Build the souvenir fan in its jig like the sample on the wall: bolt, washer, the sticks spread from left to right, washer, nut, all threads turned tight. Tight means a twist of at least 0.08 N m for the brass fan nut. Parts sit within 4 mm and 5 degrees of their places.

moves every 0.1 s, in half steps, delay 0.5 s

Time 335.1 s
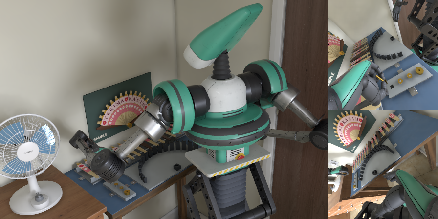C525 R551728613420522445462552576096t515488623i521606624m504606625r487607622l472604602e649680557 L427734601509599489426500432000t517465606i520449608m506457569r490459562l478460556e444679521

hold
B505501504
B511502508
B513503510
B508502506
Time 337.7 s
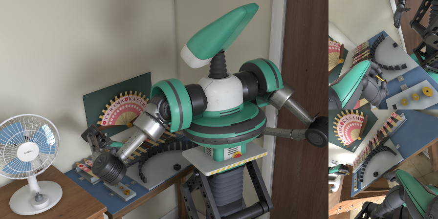C525 R548728616421522443460552575096t515488623i521606624m504606625r487607622l472604602e646680562 L446732608511599491428502430000t517465606i520449608m506457569r490459562l478460556e447683519

L604500533503500498500
L604500533503500498500
L600502531
L590506529503498498500
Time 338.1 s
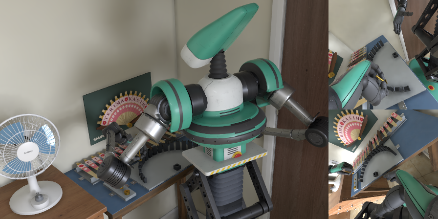C525 R548728616421522443460552575096t515488623i521606624m504606625r487607622l472604602e646680562 L471732616513599493429504430000t517465606i520449608m506457569r490459562l478460556e451688521

L571516521e536530520
L551526514503500498500e531524511
L528538506e522514503
L510544503e514508499
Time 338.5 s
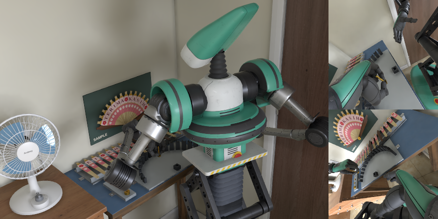C525 R548728616421522443460552575096t515488623i521606624m504606625r487607622l472604602e646680562 L490732621514599495429506430000t517465606i520449608m506457569r490459562l478460556e456695527

L500542500
L499538498
L500528500
L500518500
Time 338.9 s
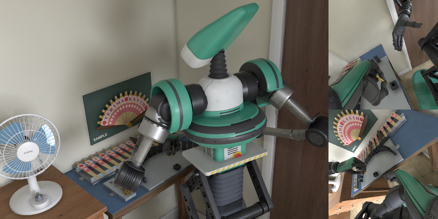C525 R548728616421522443460552575096t515488623i521606624m504606625r487607622l472604602e646680562 L504736625515599496429508430000t517465606i520449608m506457569r490459562l478460556e462700530

L500508500
hold
hold
hold
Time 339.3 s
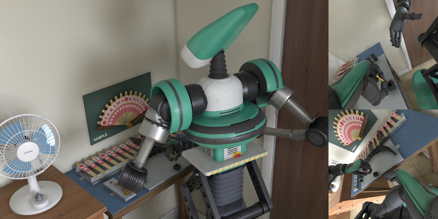C525 R548728616421522443460552575096t515488623i521606624m504606625r487607622l472604602e646680562 L504745625515599496429508430000t517465606i520449608m506457569r490459562l478460556e464701530

hold
hold
hold
L502504499498504501500
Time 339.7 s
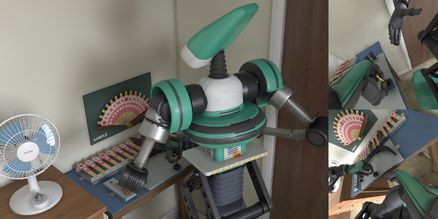C525 R548728616421522443460552575096t515488623i521606624m504606625r487607622l472604602e646680562 L504746625515599497429509430000t517465606i520449608m506457569r490459562l478460556e464701530

L504508499497506502500
L504510499496508505500
L504508499496508505500
hold
hold
L500502500
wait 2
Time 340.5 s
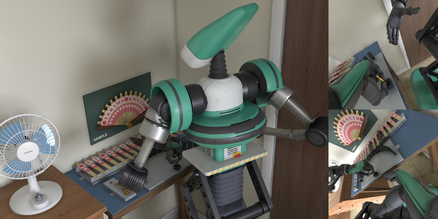C525 R548728616421522443460552575096t515488623i521606624m504606625r487607622l472604602e646680562 L505747625513599494426505433000t517465606i520449608m506457569r490459562l478460556e463701532

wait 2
L500502500500502500500
L501506502500504500500
L501510502500506500500
L503510500
L502510499500502500500
L500510500
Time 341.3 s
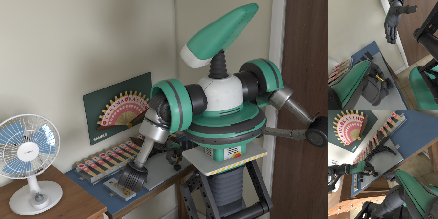C525 R548728616421522443460552575096t515488623i521606624m504606625r487607622l472604602e646680562 L505748625512599493425504434000t517465606i520449608m506457569r490459562l478460556e463701532

L500512500
L501510502
hold
L500502500
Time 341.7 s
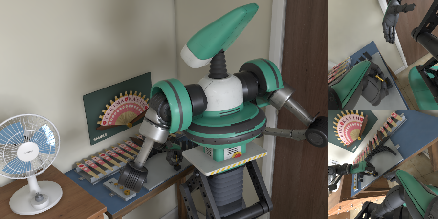C525 R548728616421522443460552575096t515488623i521606624m504606625r487607622l472604602e646680562 L505750625512599493423504436000t517465605i520449608m506457569r490459562l478460556e463702533

hold
hold
hold
Lt501499500i500501500
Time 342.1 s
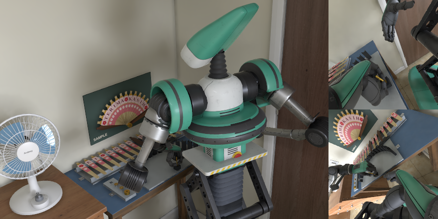C525 R548728616421522443460552575096t515488623i521606624m504606625r487607622l472604602e646680562 L505751625512599493423504436000t517465606i520449608m506457569r490459562l478460556e464702533

Lt499500500i500501500
Lt500501500i500499500
Lt500502500i500498500
Lt500503500i500497500
Lt500504501i500497500
Lt500508502i499490500m500500502r500500502l500500501
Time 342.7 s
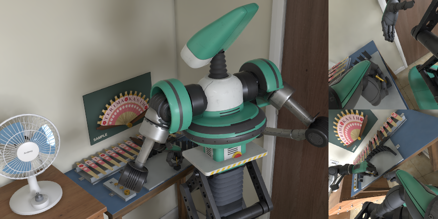C525 R548728616421522443460552575096t515488623i521606624m504606625r487607622l472604602e646680562 L505751625512599493423504436000t518465606i520449608m506457569r490459562l478460556e464702533

Lt500509503m500500503l500501502
Lt500508501i499494500m500500504r500500502l501501503
Li499498500r500500502
L499500498r500500502
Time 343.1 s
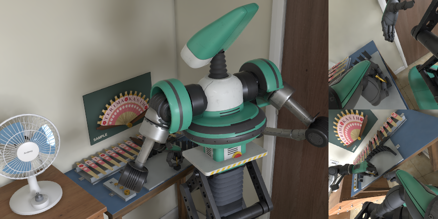C525 R548728616421522443460552575096t515488623i521606624m504606625r487607622l472604602e646680562 L505751625512599493423504436002t517468605i520445608m506457569r490459562l478460556e464702533

L500490500m500500501l500500501
L500474500t500500501
L500456500t500496500
L494444499t500494500
